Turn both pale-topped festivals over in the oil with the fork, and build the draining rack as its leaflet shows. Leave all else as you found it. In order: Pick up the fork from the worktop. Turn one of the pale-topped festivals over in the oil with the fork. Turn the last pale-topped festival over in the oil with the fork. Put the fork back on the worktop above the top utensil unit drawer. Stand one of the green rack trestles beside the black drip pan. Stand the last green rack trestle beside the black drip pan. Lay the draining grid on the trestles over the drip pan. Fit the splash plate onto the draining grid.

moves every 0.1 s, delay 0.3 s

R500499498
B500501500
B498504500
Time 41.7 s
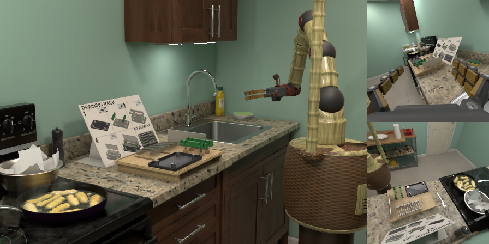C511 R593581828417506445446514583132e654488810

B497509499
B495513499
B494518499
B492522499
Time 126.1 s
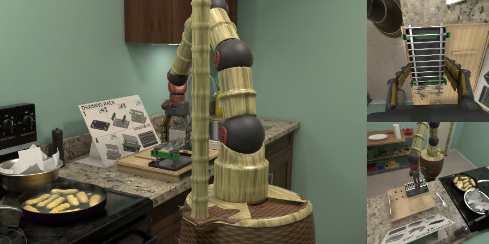C511 R495615711498600501416497554092e524484629

R500505499
R501504499
R501503499
R501503499
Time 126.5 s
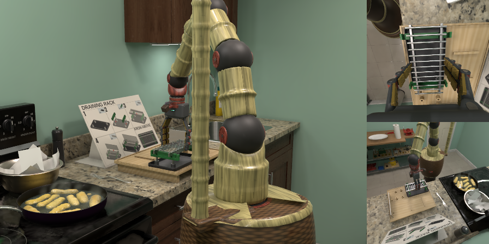C511 R495617711498600501416497554092e523485630

R500505498
hold
R501498499500500500500
hold
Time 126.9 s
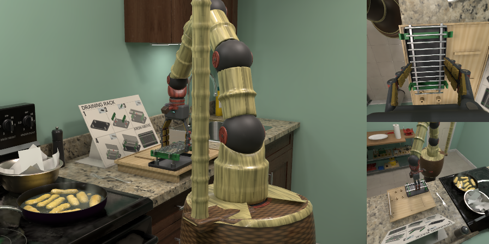C511 R495618711498600501416497554092e523486631

hold
hold
hold
hold
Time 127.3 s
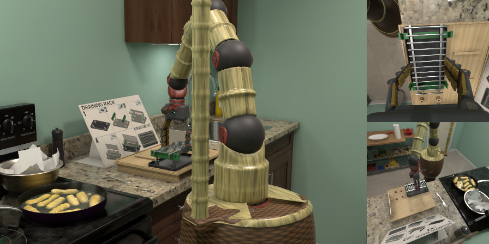C511 R495618711498600502416497554092e523485630

R500499498500500500516
hold
hold
R501498499
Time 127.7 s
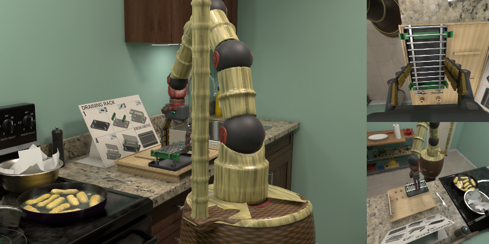C511 R495618711498600502416497554092e523485630

hold
hold
hold
hold
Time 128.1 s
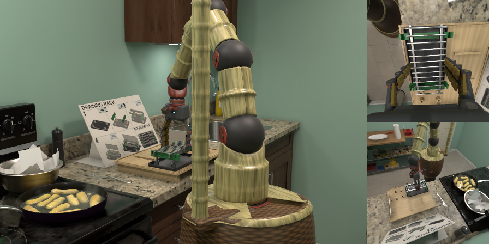C511 R495618711498600501416497554101e523485630

hold
hold
hold
hold
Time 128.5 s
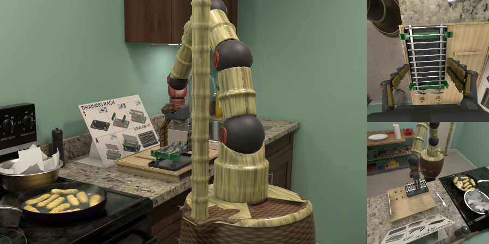C511 R495618711498600501416497554108e523485630

R500495499
R500483499
R502471503500502502500
R506467516498511508500
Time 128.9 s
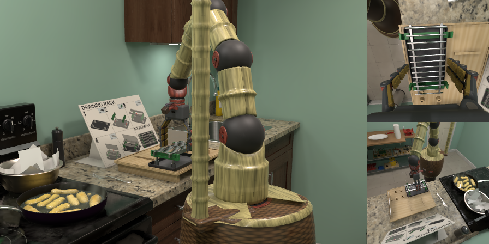C511 R495618711498600501416497554108e523485630

R510472530496520514500
R513484540495525519500
R514495543495527521500
R514499544495528521500
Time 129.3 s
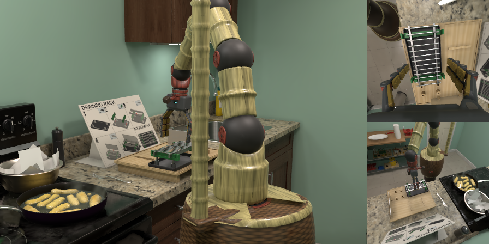C511 R496606717488599500425490566108e528483630

R514498544495528521500
R514498543495528522500
R514498542495529522500
R513498543496529521500
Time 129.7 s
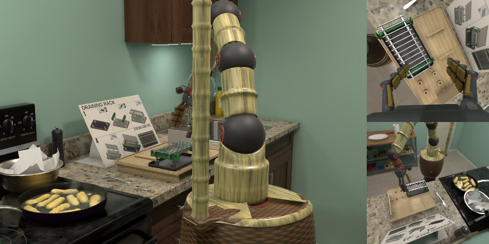C511 R502605736460592503461480590108e538490641

R513498543496529521500
R513498543496529521500
R514499543496529521500
R513500540496527520500
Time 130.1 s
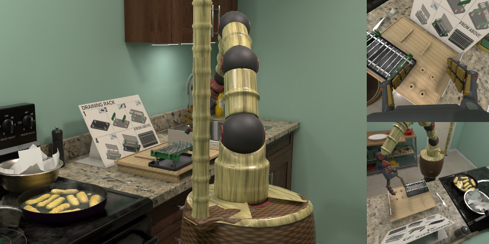C511 R507605754439577518507482598108e547498650

R512503535497524518500
R507508524498517512500
R504511513499510507500
R502508504500505503500
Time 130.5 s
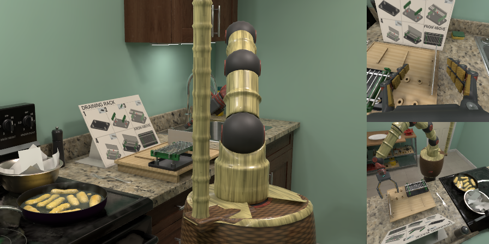C511 R513605771430560539546496589108e552506656

R501504500
hold
R500499498500501500500
hold
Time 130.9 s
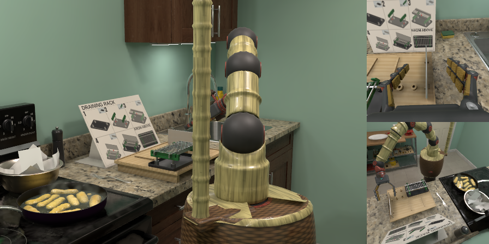C511 R514609775430556544554500584108e553510658

hold
hold
hold
hold
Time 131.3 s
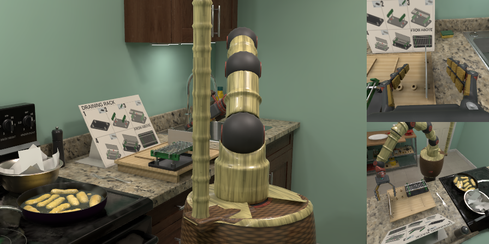C511 R514609775431556545555500584108e553510658

R499497498
hold
hold
R499499498500500500460
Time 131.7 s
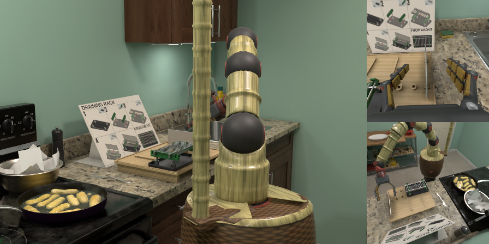C511 R514609775431556545555500584108e553509658

R494503500501500500460
R489508502501499500460
R486510503
R486511503
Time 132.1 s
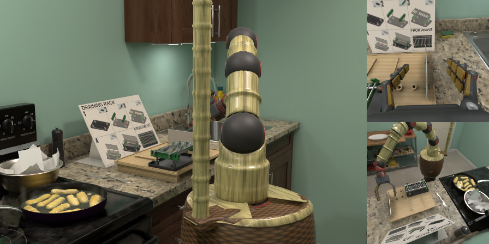C511 R513610775431556545555500584108e552510658

R488510502500500500460
R492512500500500500460
R496513499500500500460
R499513499500500500460
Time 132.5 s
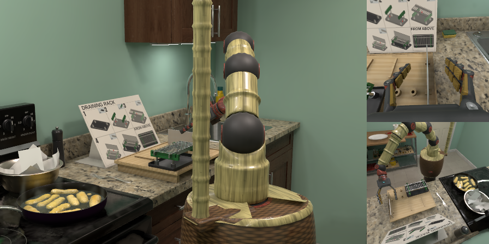C511 R508615777430556544554500584092e550514661

R500508499500500500460
R500503498500500500460
R500498498501500500468
hold
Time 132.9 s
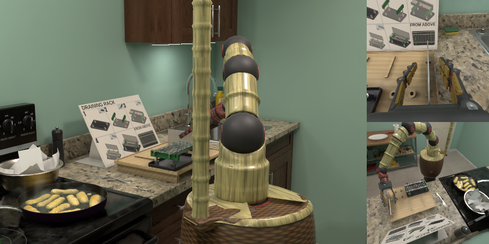C511 R507621778430557544553500585056e550518663

hold
hold
hold
R500498499500500500476
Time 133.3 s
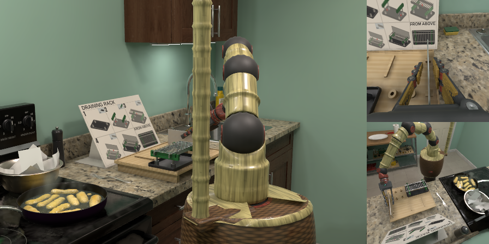C511 R507621778430556544553500585024e550518663

hold
R499498498
hold
hold
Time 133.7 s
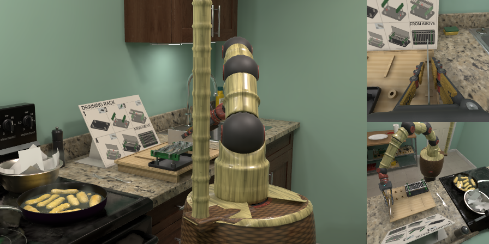C511 R507621778430556544553500585014e550518663

R500498498
hold
hold
hold
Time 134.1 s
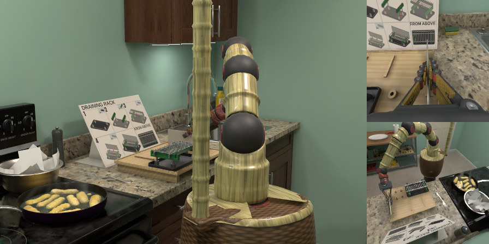C511 R507621778430556544553500585003e550518663

hold
hold
hold
hold
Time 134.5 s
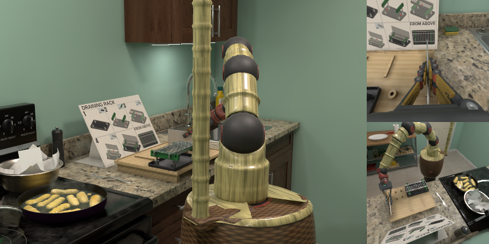C511 R507621778430556544553500585003e550518663

hold
hold
hold
hold
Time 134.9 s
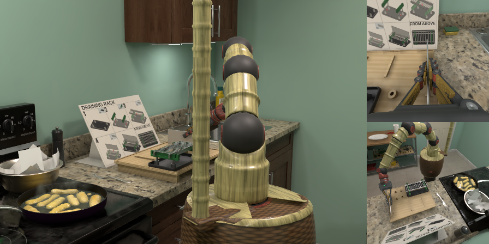C511 R507621778430556544553500585003e550518663

hold
R500496498
R500484498
R499468498
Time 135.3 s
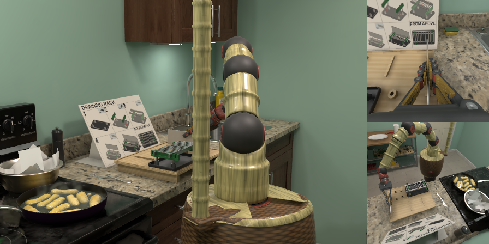C511 R507621778430556544553500585003e550518663

R499451498
R499445496500501500500
R497452491500506501500
R493467483500512501500
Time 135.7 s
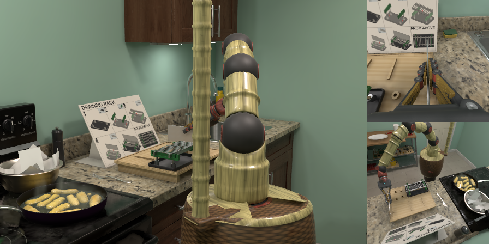C511 R507611778430556544554500584003e549511659

R489483476500517500500
R488491473500519500500
R488497471500519500500
R489499472499519500500
